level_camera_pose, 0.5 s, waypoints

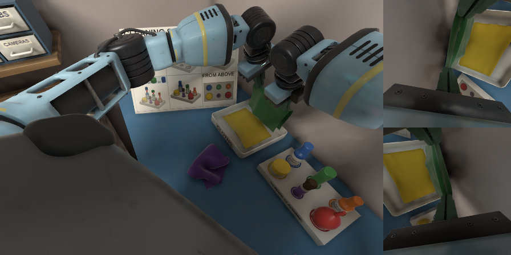R 282 359 365, 36 91 20, 81 -42 41, 2. L 232 358 473, 38 91 19, -81 42 -41, 2. Base. Head 36 52. Camera 486, 0 79 62, 100 0 0
R571590341536591520581458541002 L558589368538591519419542459002 B500500500 E500500

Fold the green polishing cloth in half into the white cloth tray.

R571591341537591519581458541000 L558591369538590520419543460000
